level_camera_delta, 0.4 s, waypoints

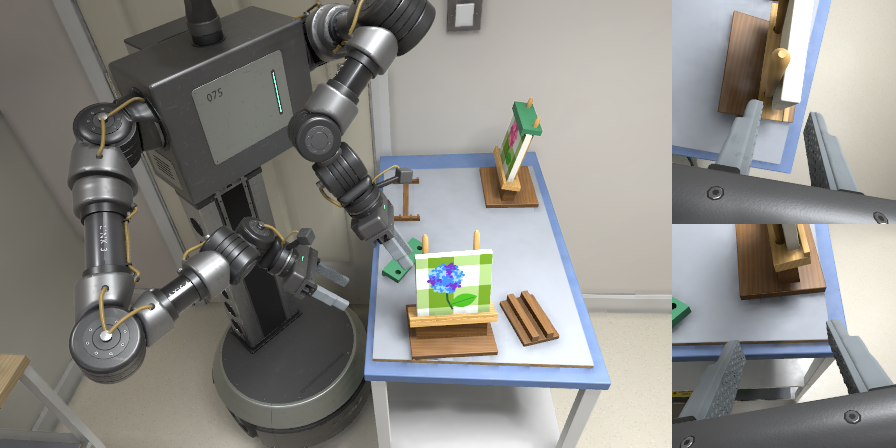R -74 761 652, 77 62 -13, 0 -20 -98, 66. L 54 670 650, 49 84 -22, -6 -22 -97, 34. Camera 894, -7 66 75, 99 11 0

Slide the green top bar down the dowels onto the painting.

R500500501 L503515528496539498524
